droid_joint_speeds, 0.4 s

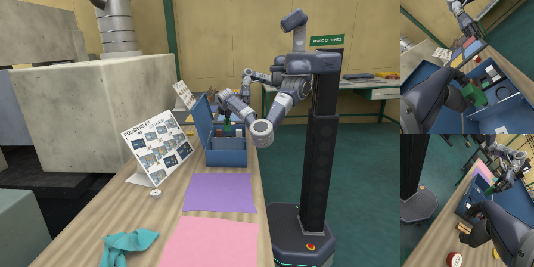R joints 101 71 -78 118 112 -93 -71, 288 -290 192, 9 -1 -100, 2 100 0, 37, tips 15 20 124, 24 73 125, 6 73 125, -10 40 66, -21 39 59. L joints 47 63 -77 108 92 -65 -36, 406 22 192, 7 -24 -97, -5 97 -24, 26, tips 15 -25 124, 24 -66 125, 7 -66 125, -11 -43 56, -22 -42 51. Torso joints 601. Base. Camera 332 1308 603, 17 -92 -35, -98 -16 -8

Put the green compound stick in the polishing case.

[0.00, 0.00, 0.00, 0.00, 0.00, 0.00, 0.00, 0.61, 0.000, 0.000, 0.000, 0.000, 0.000, 0.000, 0.000, 0.000, 0.000, 0.000, 0.000, 0.000, 0.000, 0.000, 0.000, -0.58, 0.08, -0.02, -0.14, -0.32, 0.24, 0.44, 0.88, 0.000, 0.000, 0.000, 0.000, 0.000, 0.000, 0.000, 0.000, 0.000, 0.000, 0.000, 0.000, 0.000, 0.000, 0.000, 0.001, 0.000, 0.000, 0.000]
